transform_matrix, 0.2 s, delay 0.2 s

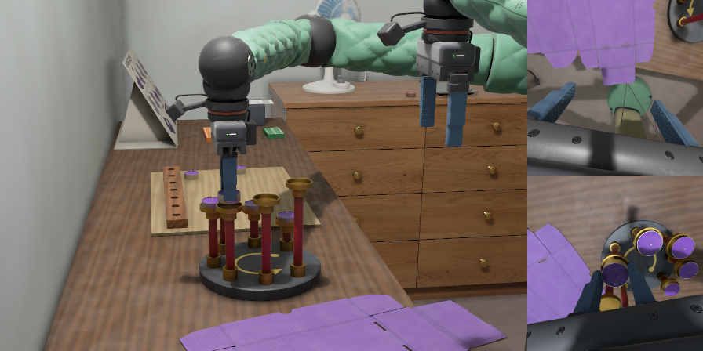R 810 116 185, 0 0 -100, 7 -100 0, 36. L 517 293 324, 0 0 -100, 0 -100 0, 110. Base. Camera 843 1270 548, -8 -96 -28, -100 8 0
right matrix: 0.997 0.072 0.000 0.810 0.072 -0.997 -0.001 0.116 0.000 0.001 -1.000 0.185; gripper: 0.036
left matrix: 1.000 0.001 -0.002 0.517 0.001 -1.000 0.001 0.293 -0.002 -0.001 -1.000 0.324; gripper: 0.110
base: 0.000 0.000 0.000

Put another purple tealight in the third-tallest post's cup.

right matrix: 0.997 0.072 0.000 0.810 0.072 -0.997 -0.002 0.116 0.000 0.002 -1.000 0.175; gripper: 0.029
